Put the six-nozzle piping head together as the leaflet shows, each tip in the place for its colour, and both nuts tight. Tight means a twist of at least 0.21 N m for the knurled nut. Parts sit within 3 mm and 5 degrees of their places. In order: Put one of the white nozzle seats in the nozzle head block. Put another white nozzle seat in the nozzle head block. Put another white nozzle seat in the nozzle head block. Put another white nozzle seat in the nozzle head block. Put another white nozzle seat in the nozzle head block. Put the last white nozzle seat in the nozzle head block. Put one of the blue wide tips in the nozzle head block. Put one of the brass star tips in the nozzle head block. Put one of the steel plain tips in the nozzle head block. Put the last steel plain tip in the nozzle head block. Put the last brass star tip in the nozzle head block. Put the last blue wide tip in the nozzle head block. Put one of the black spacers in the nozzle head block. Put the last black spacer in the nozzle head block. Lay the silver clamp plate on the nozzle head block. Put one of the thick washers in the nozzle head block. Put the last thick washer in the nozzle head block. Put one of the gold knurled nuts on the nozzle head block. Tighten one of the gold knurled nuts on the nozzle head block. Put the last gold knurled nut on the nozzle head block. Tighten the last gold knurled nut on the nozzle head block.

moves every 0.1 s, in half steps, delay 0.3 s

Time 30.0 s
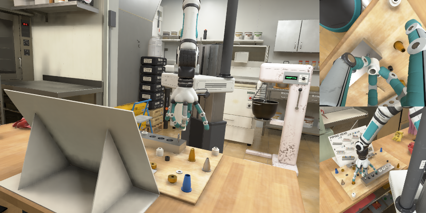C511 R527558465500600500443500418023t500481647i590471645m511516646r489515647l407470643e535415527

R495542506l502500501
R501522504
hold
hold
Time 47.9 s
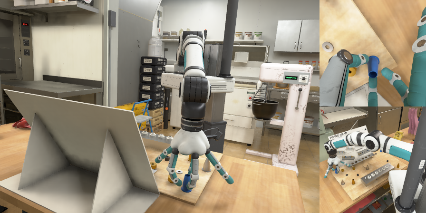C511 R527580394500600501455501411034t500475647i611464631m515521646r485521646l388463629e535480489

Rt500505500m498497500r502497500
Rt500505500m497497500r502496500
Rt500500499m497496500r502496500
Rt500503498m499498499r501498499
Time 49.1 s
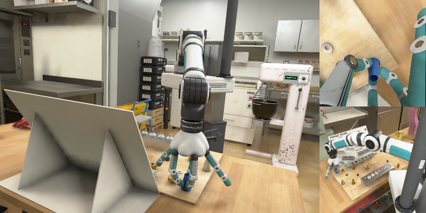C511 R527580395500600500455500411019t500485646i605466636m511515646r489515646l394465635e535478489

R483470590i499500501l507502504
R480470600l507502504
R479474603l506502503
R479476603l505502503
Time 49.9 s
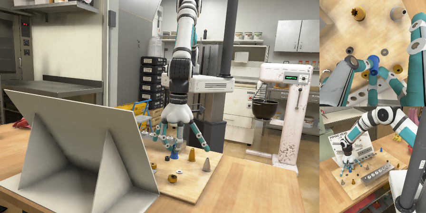C511 R519568429500600499455500411015t500487645i600468640m510514646r491513645l409470644e531437505

R479484603
R479488603
R480494600
R485506584
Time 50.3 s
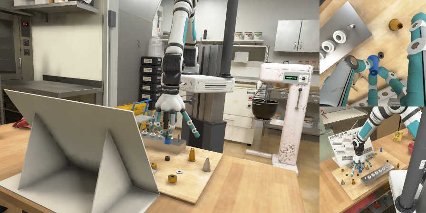C511 R515564451500600499455500411015t500487645i600468640m510514646r491513645l411471645e529424517

R491520554
R495522526
R498512511
hold
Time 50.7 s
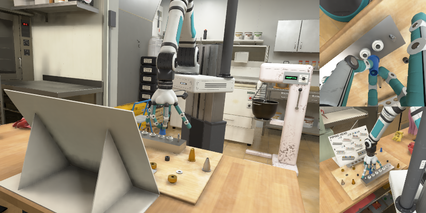C511 R510563472500600500455500411015t500487645i600467640m510514646r491513645l411471645e527416527

hold
hold
R497502500498500501500t500507496i499500500m495493495r505495496
R494506499
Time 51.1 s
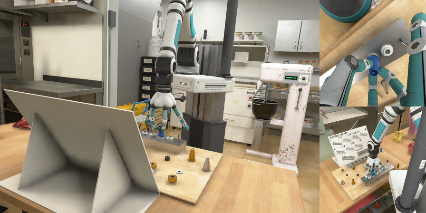C511 R509566475500600500455500411015t500487645i600467640m510514646r491513645l411471645e526417527

R494508499498500501500t500507497i498501501r505496497
R497510500i495502503
R498514501
R498514501
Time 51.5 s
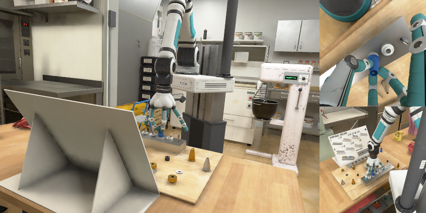C511 R509567475500600500455500410015t500487645i598468640m510514645r491513645l411471645e525417526

R498514501t500509495i497501501m495495497r503497498
hold
Ri498501501m496494497
Ri497501501r502496498
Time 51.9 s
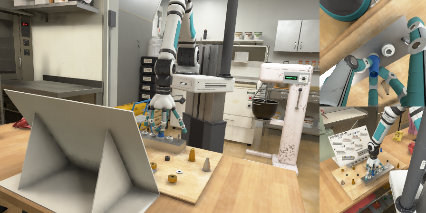C511 R509568475499600499455499410015t500485647i594470643m510514644r492513644l411471645e525418525

hold
hold
hold
R500504503499500498500
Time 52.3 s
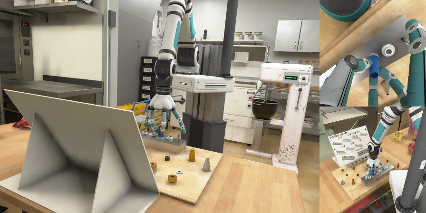C511 R508569474499600499455499410016t500485646i590471645m510514645r492513644l411471645e525419525

R498504504498500497500t500510495m497493497r501496499
R497504502
hold
R500504500
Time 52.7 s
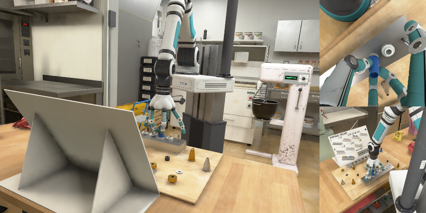C511 R509569475500600499455499410015t500485646i589471645m510514645r492513644l411471645e525419525

hold
R501504502
hold
R500504503
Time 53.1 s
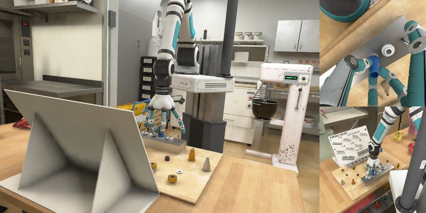C511 R508569475501600498455499410016t500485646i589471645m511514645r491512645l411471645e524419525

hold
R498504504
hold
R497504502
hold
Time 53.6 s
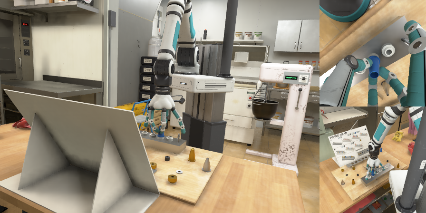C511 R508569475501600498456499410016t500485646i589471645m511514645r491513645l411471645e525418525

R500504500
Rt501511494m498492497
hold
hold
R500504503500500497500
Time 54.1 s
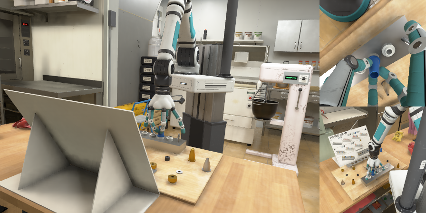C511 R508569475501600498455499410016t500485646i589471645m511514645r491513645l411471645e525418525

R498504501
R496504501500500497500
R496504501
R499504498
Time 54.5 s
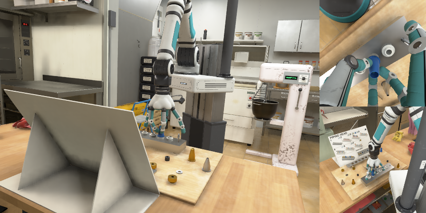C511 R508569475502600499455500410016t500485646i589471645m511514645r491513645l411471645e524418525

R502504499
R503504500
R504504502
R504504505
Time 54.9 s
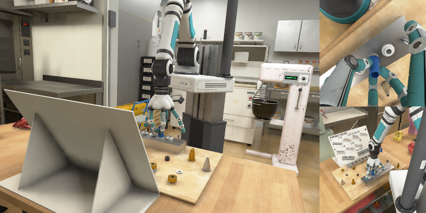C511 R508569475503600499455501410016t500485646i589471645m511514645r491513645l411471645e524419525

R502504506
R499504508
R496504508t501511494m497492496r500496498
R496504505
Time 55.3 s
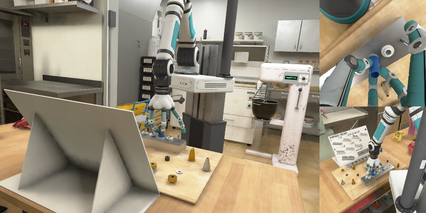C511 R509569475503600499455500410016t500485646i589471645m511514646r491513645l411471645e524419525

R497504502
R498504501
R501504502
Rt501511494m496492496r502498499
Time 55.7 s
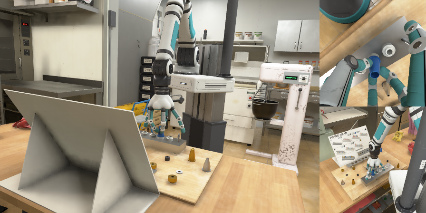C511 R508569475503600499455500410016t500486646i589471645m512514646r490512645l411471645e524418525

hold
hold
R501502502t501506497m498496498r501499499
R503500500t500499500m500499500r500499500
Rm501500500r499500500
